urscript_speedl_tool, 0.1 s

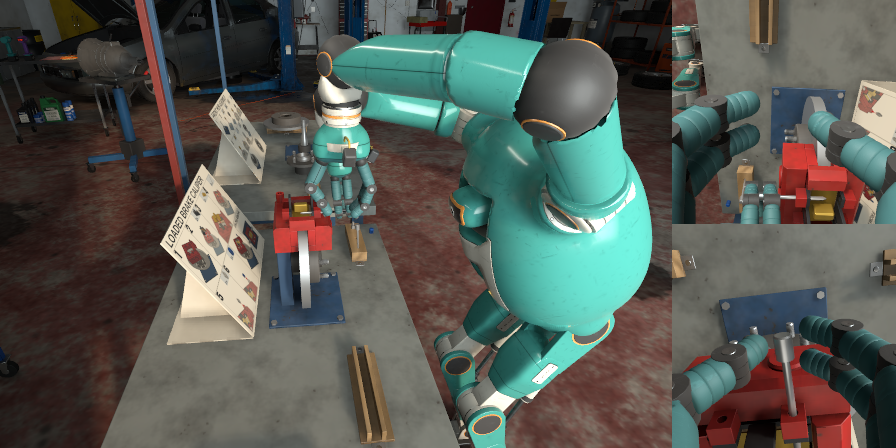R 14 417 807, 10 100 1, 3 1 -100, 19, tips 0 -19 145, 12 17 146, -12 17 146. L 6 323 629, -1 100 0, -100 -1 -10, 30, tips 0 24 145, 12 -23 147, -12 -23 147. Base. Camera 686, 0 49 87, 100 1 0

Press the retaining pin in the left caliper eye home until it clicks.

speedl(in_tool([0.090, -0.022, 0.003, 0.00, 0.00, 0.00]), a=5) # right
rq_move(215) # right
set_thumb([0.000, 0.000, 0.000]) # right
set_index([0.000, 0.000, 0.000]) # right
set_middle([0.000, 0.000, 0.000]) # right
speedl(in_tool([0.000, 0.000, 0.000, 0.00, 0.00, 0.00]), a=5) # left
rq_move(195) # left
set_thumb([0.000, 0.000, 0.000]) # left
set_index([0.000, 0.000, 0.000]) # left
set_middle([0.000, 0.000, 0.000]) # left
set_base([0.000, 0.000, 0.00])
